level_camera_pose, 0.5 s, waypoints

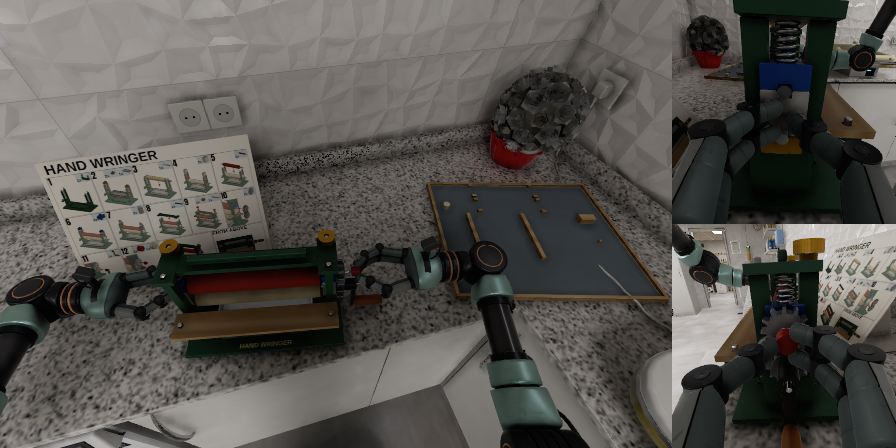R 50 506 322, -100 0 -8, -8 0 100, 7, tips 0 -13 145, 12 13 146, -12 11 146. L -314 529 294, 100 0 9, 9 0 -100, 3, tips 0 10 145, 12 -10 147, -12 -10 147. Base. Head 0 49. Camera 657, 0 75 66, 100 0 0
R513627330400500492492500600007t500500500i500500500m500500500 L422632323600500509509500400003t500500500i500500500m500500500 B500500500 E500500

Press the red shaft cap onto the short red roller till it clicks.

R511627330400501493493501600000t500517492i500484493m500487494 E499500
